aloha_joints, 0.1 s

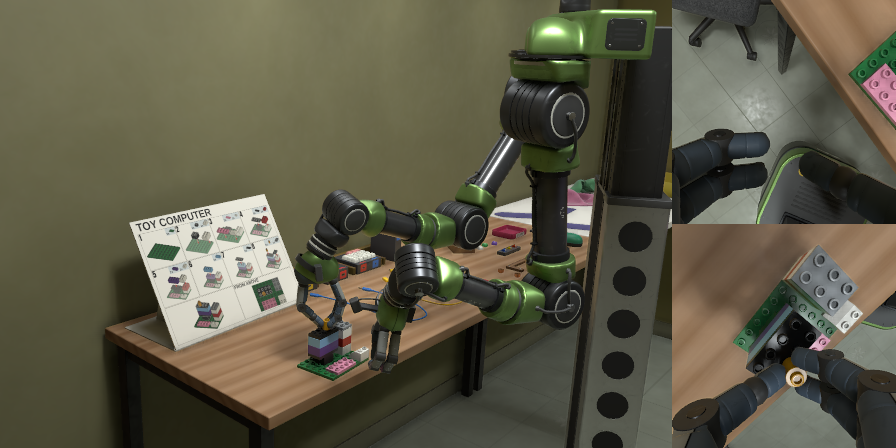R joints -51 34 75 -14 -79 -152, 484 249 103, -12 -2 -99, -92 -38 12, 3, tips 0 -6 144, 12 14 146, -12 15 146. L joints 42 -16 130 47 -112 81, 352 346 67, 23 7 -97, 33 -94 1, 19, tips 0 19 129, 12 -18 130, -12 -18 130. Torso joints 587. Base. Camera 139 1563 672, 23 -94 -26, -97 -24 2
[0.732, -0.273, 2.266, 0.812, -1.953, 1.422, 0.15, 0.000, 0.019, 0.129, 0.012, -0.018, 0.130, -0.012, -0.018, 0.130, -0.885, 0.591, 1.310, -0.248, -1.375, -2.650, 0.02, 0.000, -0.006, 0.144, 0.012, 0.014, 0.146, -0.012, 0.015, 0.146, 0.587, 0.000, 0.000, 0.000]

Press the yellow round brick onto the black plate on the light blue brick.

[0.733, -0.273, 2.265, 0.813, -1.953, 1.422, 0.15, 0.000, 0.018, 0.129, 0.012, -0.018, 0.130, -0.012, -0.018, 0.130, -0.887, 0.610, 1.286, -0.256, -1.387, -2.655, 0.00, 0.000, 0.008, 0.137, 0.012, 0.001, 0.141, -0.012, 0.002, 0.141, 0.587, 0.000, 0.000, 0.000]
